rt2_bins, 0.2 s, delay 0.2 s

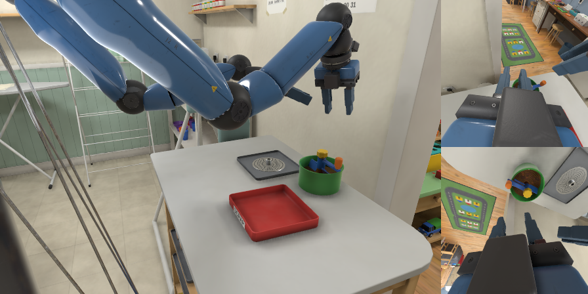R 688 -269 262, 31 0 -95, -30 95 -9, 43. L 719 -135 259, 71 -57 -42, -63 -78 0, 22. Base. Camera -9 -698 476, 54 75 -39, 81 -59 -2

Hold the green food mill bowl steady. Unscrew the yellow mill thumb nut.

0 128 127 114 128 128 128 139 128 127 114 128 128 128 196 128 128 128
